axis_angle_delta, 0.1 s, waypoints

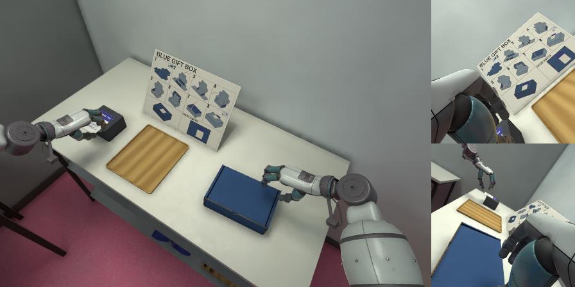R 705 -107 147, -1 31 -95, 10 95 31, 50, tips 21 23 153, 30 93 154, 6 93 154. L 550 567 136, 46 8 -88, -88 12 -45, 27, tips 21 -34 153, 30 -82 155, 6 -82 154. Camera 264 -98 883, 53 28 -80, 54 -84 7

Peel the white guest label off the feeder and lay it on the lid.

right position: 0.8 -0.9 0.1; rotation: 0.22 -0.18 0.96 7.3; gripper: 5.1; thumb: 0.0 0.0 0.0; index: 0.0 0.1 0.1; middle: 0.0 0.0 0.0
left position: -2.6 4.9 -0.2; rotation: 0.07 -0.52 0.85 6.5; gripper: 2.8; thumb: 0.0 0.0 0.0; middle: 0.0 0.0 0.0
